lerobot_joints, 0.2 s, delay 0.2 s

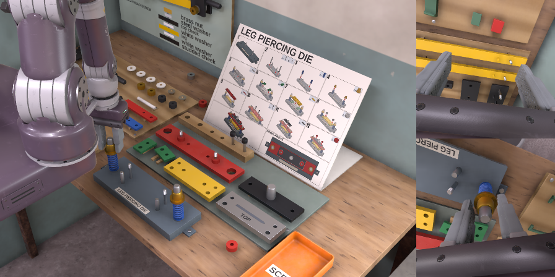R joints -40 17 61 93 1 9 10, 279 -2 95, -1 0 -100, -49 87 0, 35. L joints 43 45 18 80 0 37 -43, 398 504 162, 0 0 -100, 0 100 0, 94. Torso joints 815. Base. Camera -303 -929 934, 56 56 -61, 71 -71 0
{"right_j1.pos": -40.4, "right_j2.pos": 17.3, "right_j3.pos": 60.7, "right_j4.pos": 92.8, "right_j5.pos": 0.7, "right_j6.pos": 9.5, "right_j7.pos": 10.1, "right_grip.pos": 37, "left_j1.pos": 42.9, "left_j2.pos": 45.1, "left_j3.pos": 18.3, "left_j4.pos": 79.6, "left_j5.pos": 0.0, "left_j6.pos": 37.0, "left_j7.pos": -42.9, "left_grip.pos": 100, "t1.pos": 815.0, "forward.pos": 0.0, "left.pos": 0.0, "turn_left.pos": 0.0}

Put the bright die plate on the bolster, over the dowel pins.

{"right_j1.pos": -40.2, "right_j2.pos": 12.6, "right_j3.pos": 59.1, "right_j4.pos": 96.4, "right_j5.pos": 0.5, "right_j6.pos": 12.3, "right_j7.pos": 9.6, "right_grip.pos": 76, "left_j1.pos": 42.9, "left_j2.pos": 45.0, "left_j3.pos": 18.3, "left_j4.pos": 79.8, "left_j5.pos": 0.0, "left_j6.pos": 37.0, "left_j7.pos": -42.9, "left_grip.pos": 100, "t1.pos": 815.1, "forward.pos": 0.0, "left.pos": 0.0, "turn_left.pos": 0.0}
